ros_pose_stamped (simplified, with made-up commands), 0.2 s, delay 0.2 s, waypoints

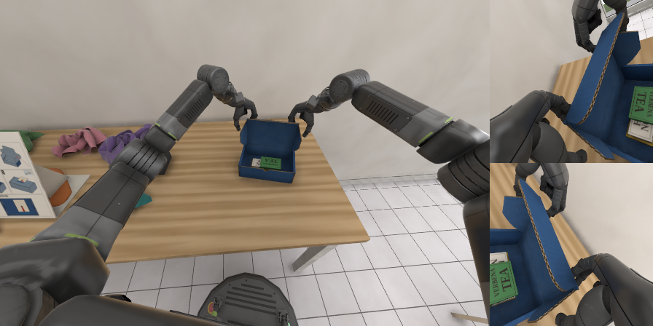R 641 -99 973, -2 -1 -100, 77 64 -2, 49, tips 15 15 124, 24 79 125, 6 79 125, -10 40 66, -21 39 60. L 644 109 969, -1 0 -100, -75 66 1, 48, tips 15 -15 124, 24 -78 125, 6 -78 125, -10 -40 66, -22 -39 60. Base. Head 10 45. Camera 105 14 1356, 65 12 -75, 17 -99 -1
right_pose: {position: {x: 0.6405, y: -0.0988, z: 0.9734}, orientation: {x: -0.423, y: -0.906, z: 0.006, w: 0.006}}
right_gripper: {position: 0.0490}
right_thumb: {thumb_x: 0.0146, thumb_y: 0.0149, thumb_z: 0.1242}
right_index: {index_x: 0.0236, index_y: 0.0791, index_z: 0.1252}
right_middle: {middle_x: 0.0064, middle_y: 0.0786, middle_z: 0.1251}
right_ring: {ring_x: -0.0098, ring_y: 0.0400, ring_z: 0.0661}
right_little: {little_x: -0.0212, little_y: 0.0394, little_z: 0.0595}
left_pose: {position: {x: 0.6441, y: 0.1089, z: 0.9694}, orientation: {x: 0.410, y: -0.912, z: -0.003, w: 0.003}}
left_gripper: {position: 0.0480}
left_thumb: {thumb_x: 0.0146, thumb_y: -0.0153, thumb_z: 0.1241}
left_index: {index_x: 0.0236, index_y: -0.0784, index_z: 0.1253}
left_middle: {middle_x: 0.0060, middle_y: -0.0782, middle_z: 0.1248}
left_ring: {ring_x: -0.0098, ring_y: -0.0401, ring_z: 0.0662}
left_little: {little_x: -0.0216, little_y: -0.0389, little_z: 0.0600}
base: {forward: 0.0000, left: 0.0000, turn_left: 0.000}
head: {pan: 0.168, tilt: 0.781}

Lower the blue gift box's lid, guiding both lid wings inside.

right_pose: {position: {x: 0.6393, y: -0.0983, z: 0.9710}, orientation: {x: -0.425, y: -0.905, z: 0.002, w: 0.002}}
right_gripper: {position: 0.0486}
right_thumb: {thumb_x: 0.0147, thumb_y: 0.0147, thumb_z: 0.1242}
right_index: {index_x: 0.0236, index_y: 0.0794, index_z: 0.1252}
right_middle: {middle_x: 0.0063, middle_y: 0.0787, middle_z: 0.1250}
right_little: {little_x: -0.0217, little_y: 0.0395, little_z: 0.0580}
left_pose: {position: {x: 0.6436, y: 0.1091, z: 0.9697}, orientation: {x: 0.414, y: -0.910, z: -0.002, w: 0.003}}
left_gripper: {position: 0.0485}
left_thumb: {thumb_x: 0.0146, thumb_y: -0.0148, thumb_z: 0.1242}
left_index: {index_x: 0.0235, index_y: -0.0783, index_z: 0.1250}
left_middle: {middle_x: 0.0060, middle_y: -0.0784, middle_z: 0.1249}
left_ring: {ring_x: -0.0099, ring_y: -0.0402, ring_z: 0.0658}
left_little: {little_x: -0.0208, little_y: -0.0395, little_z: 0.0593}
base: {forward: 0.0001, left: -0.0005, turn_left: 0.001}
head: {pan: 0.165, tilt: 0.780}
